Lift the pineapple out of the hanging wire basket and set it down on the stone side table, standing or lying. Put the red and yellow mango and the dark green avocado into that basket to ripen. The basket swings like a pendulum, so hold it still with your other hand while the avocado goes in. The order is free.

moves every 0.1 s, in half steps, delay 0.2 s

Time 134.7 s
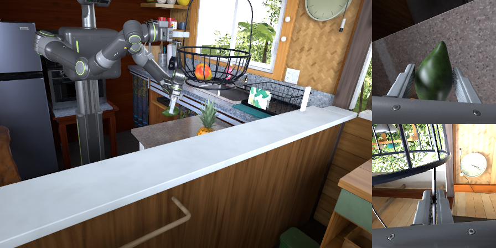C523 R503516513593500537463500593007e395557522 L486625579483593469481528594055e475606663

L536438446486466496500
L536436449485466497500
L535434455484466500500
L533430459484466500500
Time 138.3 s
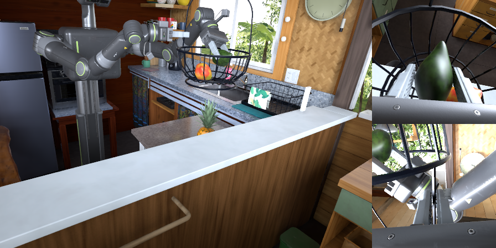C523 R503516513593500537463500593007e395557522 L539537491537568437425482436055e482540579

hold
L490500506500500500500
hold
L490498506
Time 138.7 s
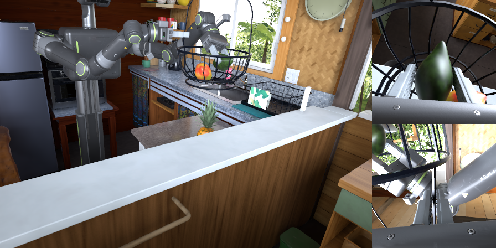C523 R503516513593500537463500593007e395557522 L540539490537568436426481436055e481541578

L491508505
L494518502498500501500
L496528498498498501500
L497532497498498501500
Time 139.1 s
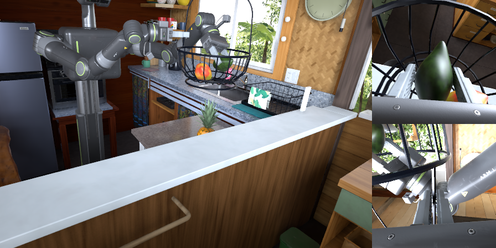C523 R503516513593500537463500593007e395557522 L540541490537568437426481436055e481541578

L496532498498498501500
L494524500
L491516502497500500500
L490518503498500501517
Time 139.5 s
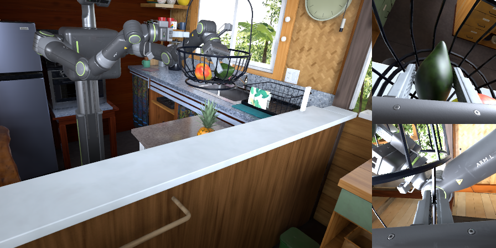C523 R503516513593500537463500593007e395557522 L542548488537568437427479435055e481544578

R490502503
hold
L490512503
R493504501
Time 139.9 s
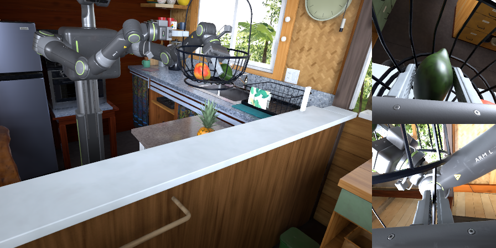C523 R502516514593500537463500593007e395557522 L542549488537567436427479435055e480544578

hold
hold
hold
hold
